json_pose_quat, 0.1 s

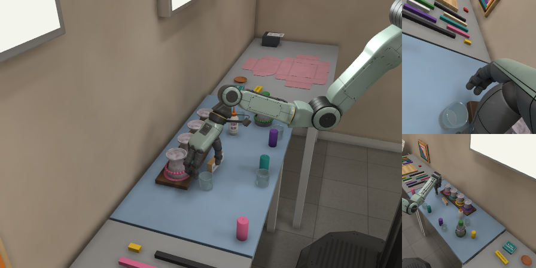R 608 387 909, 0 0 -100, 40 92 0, 92, tips 19 1 149, 31 111 150, 8 111 150, -13 48 80. Base. Camera 151 1353 1699, 38 -77 -52, -90 -44 -1
{"arm": {"position": [0.608, 0.387, 0.909], "rotation": [0.002, 0.205, 0.979, -0.002], "gripper": 0.092, "thumb": [0.019, 0.001, 0.149], "index": [0.031, 0.111, 0.150], "middle": [0.008, 0.111, 0.150], "ring": [-0.013, 0.048, 0.080]}, "base": [0.000, 0.000, 0.000]}

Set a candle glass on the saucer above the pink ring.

{"arm": {"position": [0.605, 0.388, 0.898], "rotation": [-0.001, 0.204, 0.979, -0.002], "thumb": [0.020, 0.001, 0.149]}}
